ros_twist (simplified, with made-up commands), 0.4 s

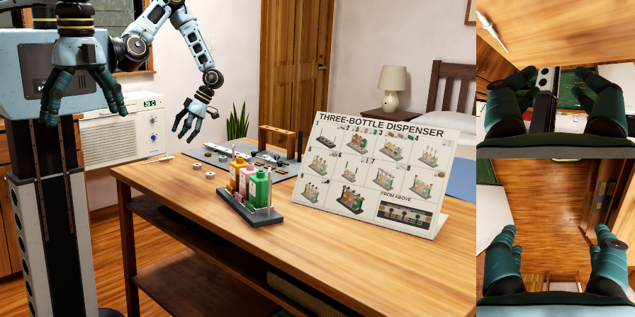R 555 -126 383, 0 0 -100, 0 100 0, 112, tips 19 -66 131, 19 66 131, -19 66 131, -19 -66 131. L 83 412 158, -23 -47 -85, 95 -29 -9, 55, tips 18 35 131, 19 -35 131, -19 -34 131, -19 35 131. Base. Camera 1317 -443 548, -70 64 -31, 67 74 1

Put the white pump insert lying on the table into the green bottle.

right_twist: {linear: {x: 0.000, y: 0.000, z: 0.000}, angular: {x: 0.00, y: 0.00, z: 0.00}}
right_gripper: {position: 0.112}
right_thumb: {thumb_x: 0.000, thumb_y: 0.000, thumb_z: 0.000}
right_index: {index_x: 0.000, index_y: 0.000, index_z: 0.000}
right_middle: {middle_x: 0.000, middle_y: 0.000, middle_z: 0.000}
right_ring: {ring_x: 0.000, ring_y: 0.000, ring_z: 0.000}
left_twist: {linear: {x: -0.224, y: 0.134, z: -0.036}, angular: {x: -0.51, y: 0.22, z: 0.03}}
left_gripper: {position: 0.055}
left_thumb: {thumb_x: 0.000, thumb_y: 0.000, thumb_z: 0.000}
left_index: {index_x: 0.000, index_y: 0.000, index_z: 0.000}
left_middle: {middle_x: 0.000, middle_y: 0.000, middle_z: 0.000}
left_ring: {ring_x: 0.000, ring_y: 0.000, ring_z: 0.000}
cmd_vel: {linear: {x: 0.000, y: 0.000}, angular: {z: 0.000}}
